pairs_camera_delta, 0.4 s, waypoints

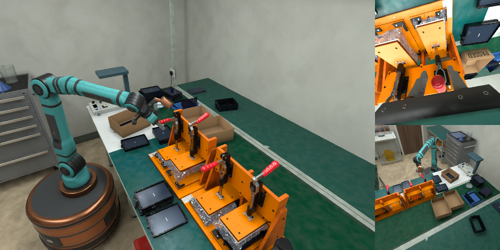R -154 4 1292, 50 53 69, -52 -45 72, 50. Base. Camera 967, -1 -84 -54

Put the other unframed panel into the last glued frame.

position x=-24 y=-29 z=-34 | base forward=+0 left=+0 turn_left=+0.0
